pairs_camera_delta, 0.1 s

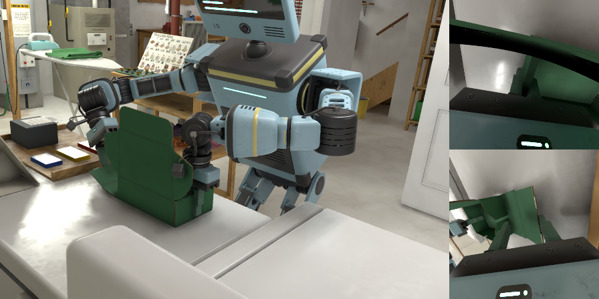R -327 40 1240, 33 92 -22, -64 39 66, 58. L -75 149 1060, -7 94 33, -78 -26 57, 9. Base. Camera 517, 7 -94 -33

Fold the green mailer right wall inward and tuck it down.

R: position x=+5 y=-16 z=-10 rotation rx=-0.4 ry=-1.4 rz=-7.9 grip=-1 | L: position x=+0 y=+0 z=+0 rotation rx=+0.2 ry=+0.1 rz=+0.2 grip=-9
